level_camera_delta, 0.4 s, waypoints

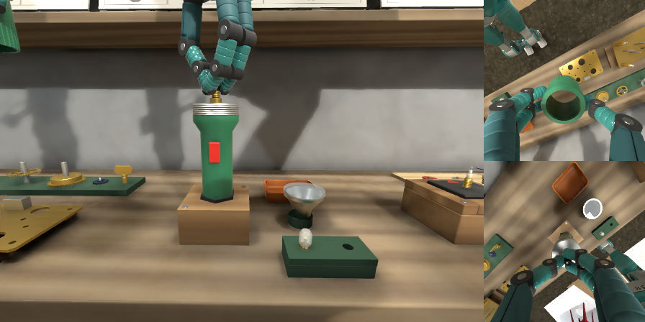R -33 -31 260, -1 100 0, 76 0 -65, 0, tips 0 -8 145, 12 6 146, -12 8 147. L -239 -94 213, 0 100 0, -85 0 52, 51, tips 0 34 145, 12 -34 147, -12 -33 147. Base. Head 0 14. Camera 154, 0 24 97, 100 0 0

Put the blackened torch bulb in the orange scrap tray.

R499495499500466501500t500507497i500495498m500494498 L500500500500500500485t500477493i500518496m500517496 B500500500
